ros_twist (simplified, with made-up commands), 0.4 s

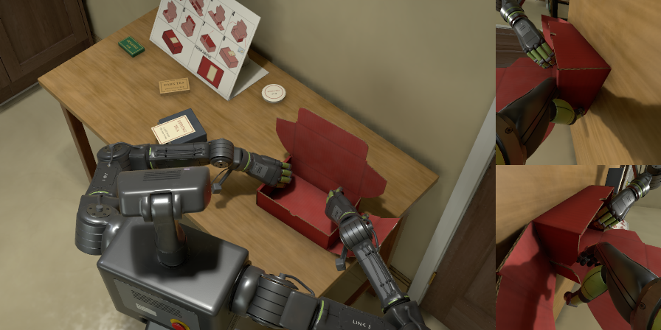R 473 -273 64, 75 -26 -60, 23 96 -13, 67, tips 16 0 122, 21 81 125, 6 82 125, -12 88 122, -28 89 109. L 521 -38 30, 67 -16 -72, 23 97 -1, 7, tips 15 -42 123, 21 -65 124, 4 -63 124, -12 -64 121, -27 -67 109. Base. Camera -481 -414 1497, 54 26 -80, 41 -91 -1

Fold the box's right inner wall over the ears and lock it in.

right_twist: {linear: {x: -0.050, y: -0.054, z: 0.176}, angular: {x: 0.25, y: 0.25, z: 0.03}}
right_gripper: {position: 0.055}
right_thumb: {thumb_x: 0.000, thumb_y: 0.009, thumb_z: 0.002}
right_index: {index_x: 0.000, index_y: 0.000, index_z: 0.000}
right_middle: {middle_x: 0.000, middle_y: 0.000, middle_z: 0.000}
right_ring: {ring_x: 0.000, ring_y: -0.007, ring_z: 0.001}
right_little: {little_x: 0.000, little_y: -0.003, little_z: 0.001}
left_twist: {linear: {x: 0.000, y: 0.000, z: 0.000}, angular: {x: 0.00, y: 0.00, z: 0.00}}
left_gripper: {position: 0.000}
left_thumb: {thumb_x: 0.000, thumb_y: 0.000, thumb_z: 0.000}
left_index: {index_x: 0.000, index_y: 0.000, index_z: 0.000}
left_middle: {middle_x: 0.000, middle_y: 0.000, middle_z: 0.000}
left_ring: {ring_x: 0.000, ring_y: 0.000, ring_z: 0.000}
left_little: {little_x: 0.000, little_y: 0.000, little_z: 0.000}
cmd_vel: {linear: {x: 0.000, y: 0.000}, angular: {z: 0.000}}
